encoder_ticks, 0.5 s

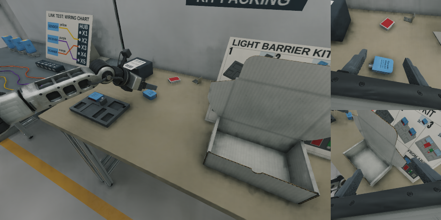R joints -15 70 68 135 -75 92 -8, 318 -330 271, 66 34 -67, 61 -76 21, 110. L joints 64 49 -67 89 -111 38 6, 630 186 73, 69 -45 -57, -54 -84 0, 82. Torso joints 366. Base. Head 10 42. Camera 122 15 396, 73 13 -67, 17 -98 0
1876,2843,2821,3580,1200,3100,1962,110,2782,2601,1284,3057,781,2476,2112,82,366,0,0,2048,2162,2526

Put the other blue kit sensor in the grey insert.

1876,2842,2821,3580,1200,3100,1962,110,2747,2565,1273,3005,765,2429,2093,82,366,0,0,2048,2161,2526
